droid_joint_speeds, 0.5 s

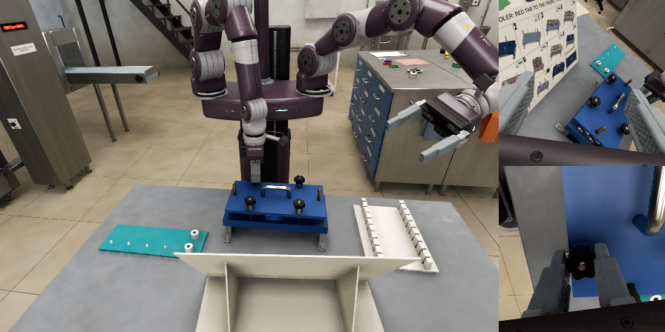R joints -35 20 47 100 -2 12 123, 316 -14 148, 0 0 -100, 100 5 0, 28. L joints 41 52 8 68 -123 -93 -115, 513 329 372, 27 -88 -40, -87 -40 29, 94. Torso joints 849. Base. Camera 1075 39 651, -85 -8 -52, -7 100 -4

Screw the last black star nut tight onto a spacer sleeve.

[0.00, -0.02, 0.03, -0.02, 0.01, 0.00, 1.35, 1.00, 0.00, 0.00, 0.00, 0.00, 0.00, 0.00, 0.00, 0.01, 0.000, 0.000, 0.000, 0.000]
